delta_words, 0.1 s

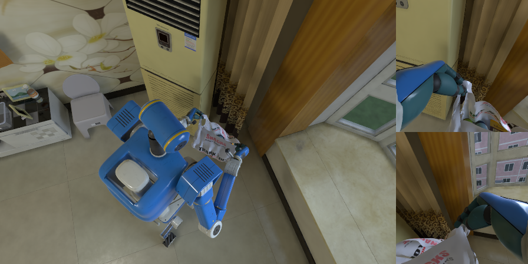R 281 1394 536, -20 64 74, 97 0 26, 0, tips 9 59 116, 19 33 118, 4 63 131. L 77 1395 717, 76 64 6, 8 0 -100, 0, tips 14 -48 124, 23 -50 126, 4 -45 125. Base. Camera 2406, 3 91 40, 100 -3 0

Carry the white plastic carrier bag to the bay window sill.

R near 2 tipaway 0t510519488i499490493m502472485 L up 1 near 2 tipaway 0 open 1t507463478i494529483m502513492 B538448468
